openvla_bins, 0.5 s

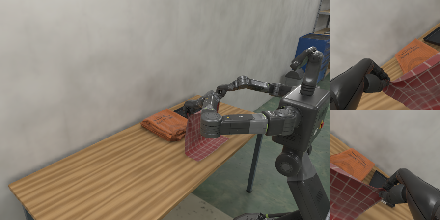R 374 -80 1823, -23 78 59, -71 -54 45, 0, tips 18 40 125, 21 53 126, 6 50 126, -13 47 122, -27 49 109. L 146 27 1594, -23 78 58, 70 55 -45, 0, tips 15 -45 124, 21 -53 126, 3 -48 126, -13 -47 122, -28 -49 110. Base. Camera 992, 2 -90 -43

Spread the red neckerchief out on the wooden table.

106 151 161 127 128 127 0 128 128 128 128 128 128 128 128 128 128 128 128 128 128 128 106 152 161 127 129 127 0 128 128 128 128 128 128 128 128 128 128 128 128 128 128 128 128 128 128
